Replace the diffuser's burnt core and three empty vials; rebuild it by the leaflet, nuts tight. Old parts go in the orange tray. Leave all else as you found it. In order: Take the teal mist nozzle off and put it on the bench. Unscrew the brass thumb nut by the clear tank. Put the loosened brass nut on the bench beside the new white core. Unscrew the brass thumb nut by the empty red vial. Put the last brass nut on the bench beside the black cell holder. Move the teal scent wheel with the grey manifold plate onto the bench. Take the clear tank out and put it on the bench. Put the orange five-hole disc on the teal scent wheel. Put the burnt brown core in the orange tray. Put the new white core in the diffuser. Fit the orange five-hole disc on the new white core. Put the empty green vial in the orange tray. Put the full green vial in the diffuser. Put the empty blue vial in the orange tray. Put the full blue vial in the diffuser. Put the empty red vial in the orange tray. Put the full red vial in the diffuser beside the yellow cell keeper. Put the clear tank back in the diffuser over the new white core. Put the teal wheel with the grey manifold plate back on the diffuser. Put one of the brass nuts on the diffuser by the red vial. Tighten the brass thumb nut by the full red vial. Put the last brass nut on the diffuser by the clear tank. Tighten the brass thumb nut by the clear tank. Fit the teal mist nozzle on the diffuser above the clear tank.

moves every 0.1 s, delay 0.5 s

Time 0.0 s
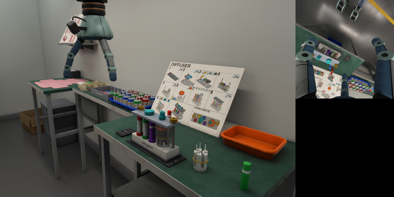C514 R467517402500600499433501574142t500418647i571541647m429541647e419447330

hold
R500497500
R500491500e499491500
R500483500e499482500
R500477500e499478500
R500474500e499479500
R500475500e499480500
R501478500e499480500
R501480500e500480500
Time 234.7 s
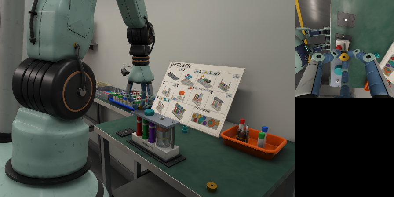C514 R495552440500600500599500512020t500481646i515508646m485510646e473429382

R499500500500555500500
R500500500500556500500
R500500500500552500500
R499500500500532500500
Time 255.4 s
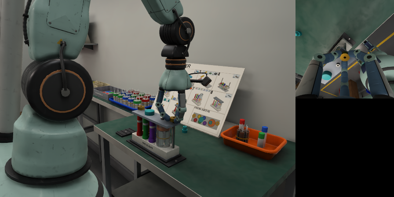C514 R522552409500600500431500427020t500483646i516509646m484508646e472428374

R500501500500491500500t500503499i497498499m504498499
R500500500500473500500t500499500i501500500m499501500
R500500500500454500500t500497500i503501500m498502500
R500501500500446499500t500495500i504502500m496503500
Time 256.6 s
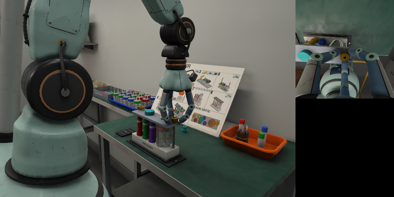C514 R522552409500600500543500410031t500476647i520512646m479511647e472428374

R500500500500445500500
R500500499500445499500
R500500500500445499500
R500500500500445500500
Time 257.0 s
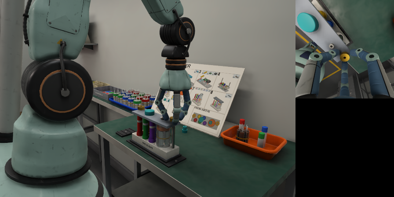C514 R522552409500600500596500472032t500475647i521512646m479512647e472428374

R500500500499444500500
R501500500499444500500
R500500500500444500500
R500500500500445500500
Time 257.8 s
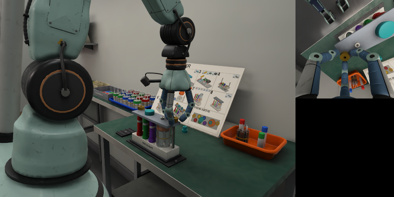C514 R522552409500600500518500598033t500475647i521512646m479512647e472428374

R500500500500445499500
R500500500500444499500
R500500500500445500500
R500500500500445500500
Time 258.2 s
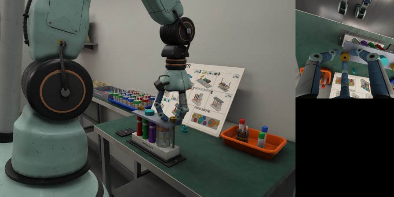C514 R522552409500600500439500579033t500475647i521512646m479512647e472428374

R500500500500449499500
R500500500500468499500
R500500500500488500500
hold
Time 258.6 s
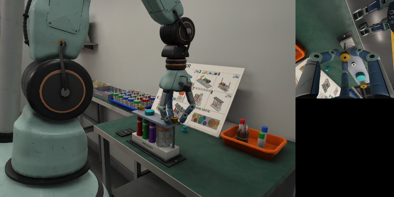C514 R522552409500600500400500508033t500475647i521512646m479512647e472428374

hold
R500499500500503500500t500506500i496498500m504497500
R499498499500509500500
R500498499500527500500t500506500i496498500m504497500
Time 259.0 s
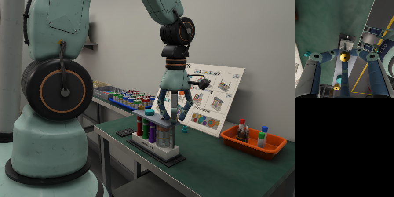C514 R522552409500600500408500460033t500475647i521512646m479512647e472428374

R500499500500546500500t500506500i496497500m505497500
R500500500500554500500t500501499i496497500m501500499
R500500500500555501500i498499500m500500499
R500500500500556501500t500506497i494498497m506496497
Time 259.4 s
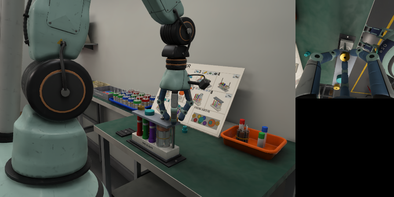C514 R522552409500600500406500465026t500480647i519511646m482511647e472428374

R500500500500556500500t500511496i490496495m511492495
R500500500500556500500t500514494i486494492m515489492
R500500500500556501500t500513495i486494493
R500500501500555501500t500512495
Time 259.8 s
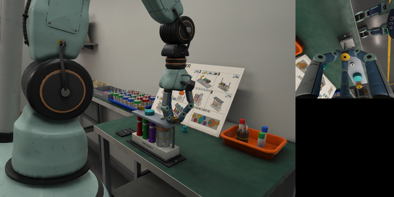C514 R522552409500600500408500538023t500481647i517509647m483511647e472427373

R500500501500556500500
R500500500500556500500
R500500500501556500500
R500500500501556500500
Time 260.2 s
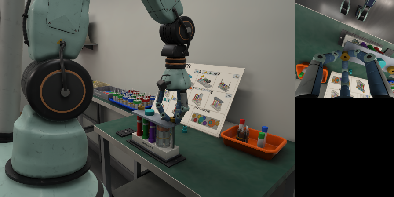C514 R522552408500600500466500594020t500483647i516509646m484510646e472427373

R500500500500556501500
R501500500500555501500
R501500500500555500500
R501500500500555500500
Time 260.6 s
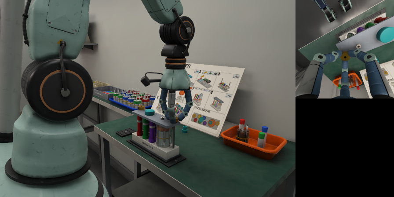C514 R522552409500600500548500588020t500483647i516509646m484510646e472427373

R501500500501555500500
R501500500501556500500
R501500499500556500500
R501500499500556500500
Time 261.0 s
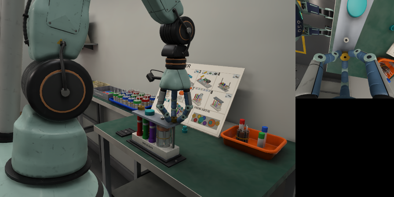C514 R522552409500600499597500523020t500483647i516509646m484510646e472428374

R500500499500556500500i486495493m513490493
R500500499500555500500
R500500499500555500500
R500500499500556500500
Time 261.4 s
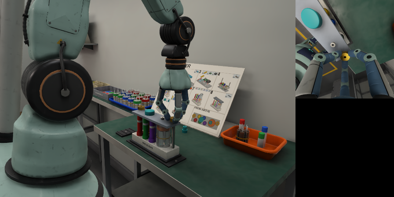C514 R522552409500600500583500444020t500483647i516509646m484509646e472428374

R500500499500555500500
R500500499500556500500
R500500499500552501500
R500500500500533501500
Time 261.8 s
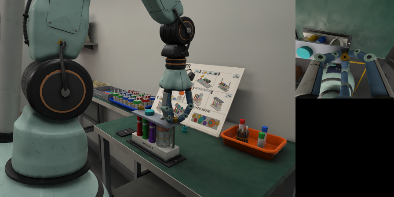C514 R522552409500600500513500401020t500483647i515509646m484509646e472428374

hold
Rt500510495i489494494m512493494
hold
Rt500508497i492495496m509495496
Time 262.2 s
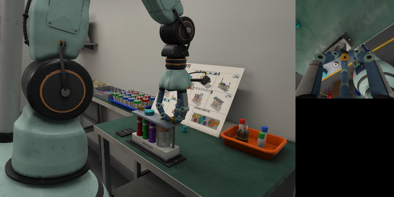C514 R522552409500600500437500422020t500483647i515510646m483509647e472428374

R500500500500497499500t500503499i497498499m503498499
R500500500500491499500t500499500i501501500m499500500
R499500500500473500500t500497500i503502500m498501500
R499501500500455500500t500495500i504502500m496503500
R500500500500446500500t500493500i506502500
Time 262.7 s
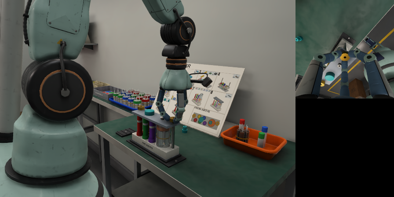C514 R522552409500600500430500429020t500483647i515510646m483509647e472428374

R500500500500444500500i504501500
R500500500500444499500t500498499i502500500
R500500500500445499500m500500499
R500500500500445500500t500501500
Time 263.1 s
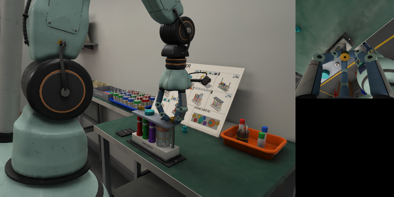C514 R522552409500600500461500408026t500479647i518512646m481510647e472428374

R500500500500445500500
R501500500500444500500
R500500500500444499500
R500500500500445499500
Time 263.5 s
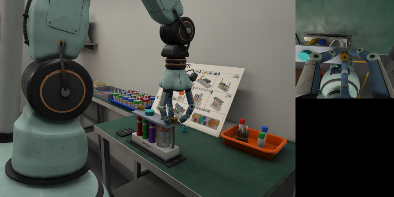C514 R522552409500600500543500410034t500475646i522513646m478512647e472427374

R500500500500445500500
R500500500499444500500
R500500500499444500500
R500500500500445500500
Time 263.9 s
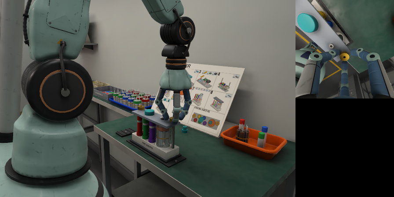C514 R522552409500600500596500471033t500475647i522512646m479512646e472428374

R500500500500445500500
R500500500500444499500
R500500500500445499500
R500500500500445500500
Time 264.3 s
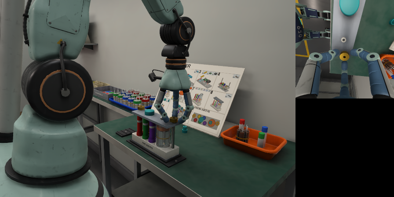C514 R522552409500600500585500552033t500476647i522512646m479512646e472428374

R500500500500444500500
R500500500500444500500
R500500500499445499500
R500500500499445499500
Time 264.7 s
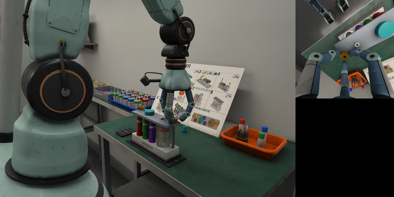C514 R522552409500600500519500598033t500476647i522512646m479512646e472427374

R500500500500444500500
R500500500500445500500
R500500500500445500500
R500500500500444500500
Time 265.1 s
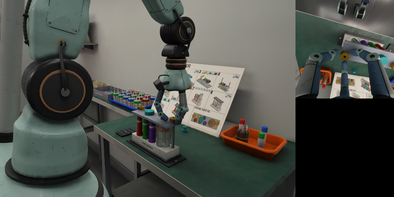C514 R522552409500600500440500580033t500476647i522512646m479512646e472428374

R500500500500448499500
R500500500500468499500
R500500500500489500500
hold
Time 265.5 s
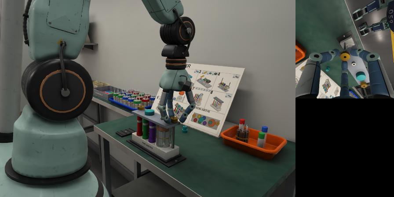C514 R522552409500600500400500509033t500476647i522512646m479512646e472428374

R500500500500500500500
Rt500506500i496498501m504499501
R500500499500503500500
R500500499500509500500t500506500i496498500m504498500
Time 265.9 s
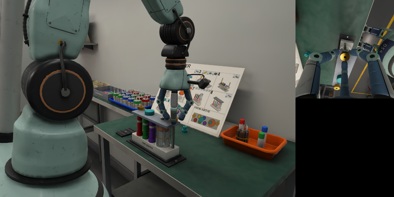C514 R522552409500600500408500460033t500476647i522512646m479512646e472428374

R499500500500527500500t500506500i495497500m505497500
R499500500500545500500t500501500i495497500m505497500
R500500499500554501500t500502499i499499499m501499499
R500500499500555501500t500506497i494497497m505496497
R500500500500555500500t500511495i489494494m511493494
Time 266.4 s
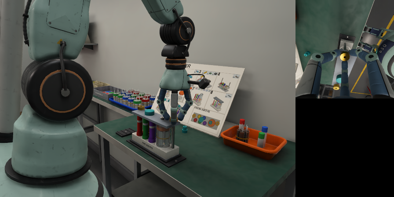C514 R522552408500600500407500464026t500481647i519511647m481511647e472428374

R500500500500556500500t500513494i485492492m515491492
R500500500500555500500m514491492
R500500500500555500500
R500500500500555500500
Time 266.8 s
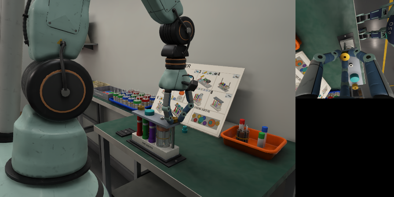C514 R522552408500600500404500529023t500481647i517509647m483510647e472428374

R500500500501556501500m513491493
R500500500501555501500
R500500500500555500500
R500500500500556500500
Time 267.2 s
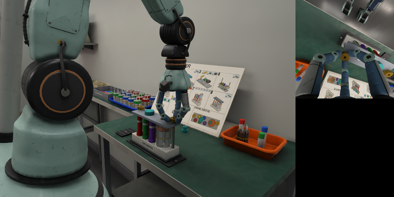C514 R522552408500600500457500590020t500483647i516509647m484510646e472428374

R500500500500556500500
R501500500500555501500
R501500500500556501500
R501500500500556500500
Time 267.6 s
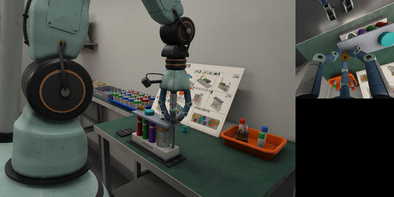C514 R522552408500600500538500593020t500483647i516509647m484510646e472428374

R500500500500555500500
R500500499501555500500
R501500499500556500500
R501500499500555500500
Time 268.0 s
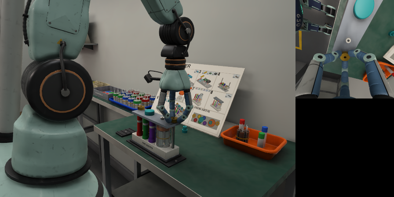C514 R522552408500600500594501534020t500483647i516509647m484510646e472428374

R500500500500555500500
R500500499500556500500i486494493m512491493
R500500499500555500500
R500500499500555500500
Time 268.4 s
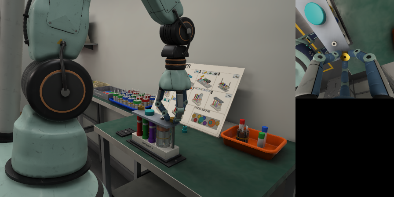C514 R522552409500600500588500453020t500483647i516509647m484509646e472428374

R500500499500555501500
R500500499500555501500
R500500499500552500500
R500500500500533500500
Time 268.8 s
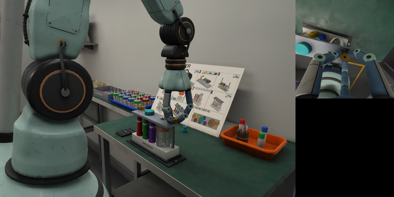C514 R522552409500600500524500403020t500482647i516509646m484509646e472428374

hold
hold
hold
R500500499500497500500t500506498i494496497m507496497
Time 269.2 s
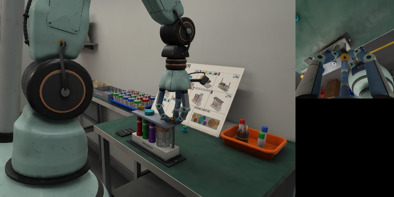C514 R522552408500600500445500416020t500482647i515509646m483509646e472428374

R500500499500491500500t500499500i499500500m501500500
R499500500500473500500t500498500i502501500m498501500
R499500500500455499500t500496500i504502500m497502500
R500500500500446499500t500495500i506502500m496504500
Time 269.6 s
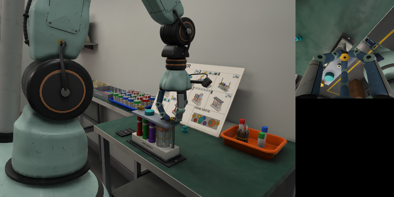C514 R522552409500600500430500428020t500483647i515509646m483509646e472428374

R500500500499445500500t500495499
R500500500499444500500t500497499i503501500m499502500
R500500500500445500500t500499500
R500500500501445500500
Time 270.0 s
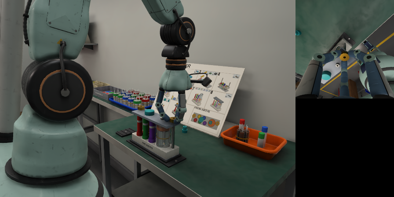C514 R522552408500600500454500411024t500480647i516511647m482509647e472428374

R500500500500445500500t500501500
R500500500500445499500
R500500500500445500500
R500500500500445500500
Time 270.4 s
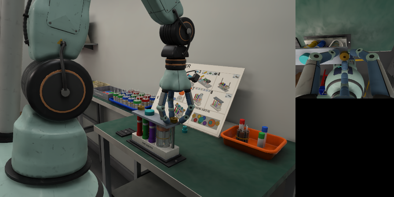C514 R522552408500600499534499406033t500475646i521512647m479512647e472428374

R501500500500445500500
R500500500500445500500
R500500500500445500500
R500500500500445499500
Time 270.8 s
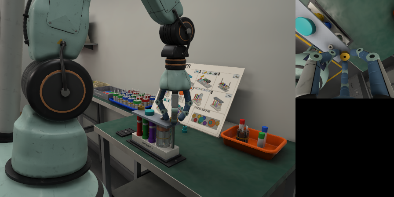C514 R522552408500600500592500462033t500475647i521512646m479512647e472428374

R500500500500444499500
R500500500500444500500
R500500500499444500500
R500500500499445499500
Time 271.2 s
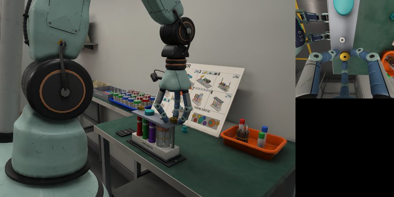C514 R522552408500600500590500543033t500476647i521512646m479512647e472428374

R500500500500445500500
R500500500500444500500
R500500500500445500500
R500500500500445499500
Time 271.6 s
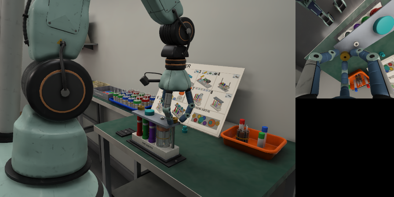C514 R522552408500600500529500596033t500476647i521512646m479512647e472428374

R500500500500445499500
R500500500500445500500
R500500500500444500500
R500500500500444499500
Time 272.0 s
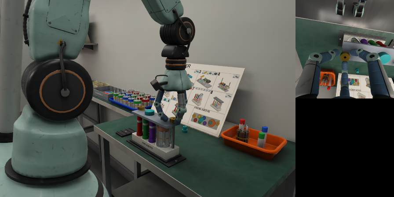C514 R522552408500600500448500586033t500476647i521512646m479512647e472428374

R500500500500449499500
R500500500500468500500
R500500500500489500500
hold
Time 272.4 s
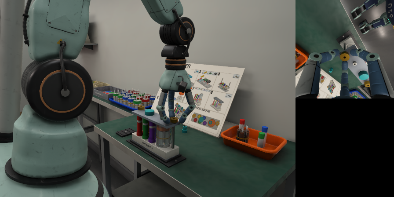C514 R522552408500600500402500519033t500476647i521512646m479512647e472428374

R500500500500500500500
hold
R500500500t500505500i496498500m505497500
R500499500500503500500
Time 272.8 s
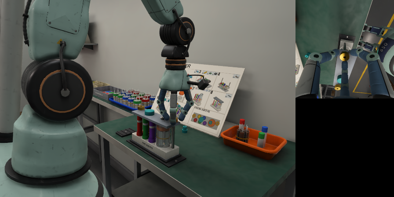C514 R522552408500600500408500461033t500476647i521512646m479512647e472428374

R500498500500509500500t500505500i496498500m505497500
R500499500500527500500t500505500i496498500m505497500
R500500500500545500500t500503500i496498500m501499499
R500500500500554500500t500500499i496497500
R500500500500556501500t500504498i495497498m507495497
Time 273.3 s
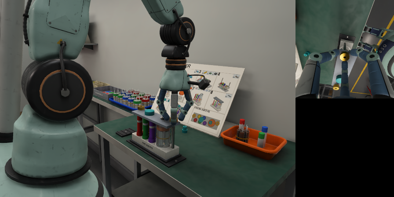C514 R522552408500600500408500461029t500478647i520512647m481511647e472428374

R500500500500556501500t500509496i491495495m512492494
R500501500500556500500t500513495i486493492m516489492
R500500500500556500500
R500500500500555501500t500511495i487494493
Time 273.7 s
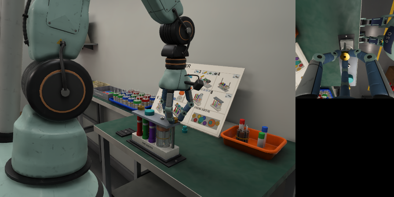C514 R522552408500600500400500509023t500481647i517510647m483511647e471427373

R500500500500555501500
R500500500500556500500
R500500500500556500500
R500500500500555500500
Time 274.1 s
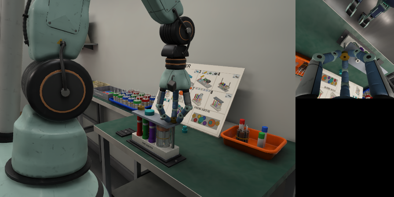C514 R522552408500600500440500580020t500482646i516508646m484510647e472427373

R500500500500555500500
R500500500501555500500
R500500500501556500500
R500500500500556501500
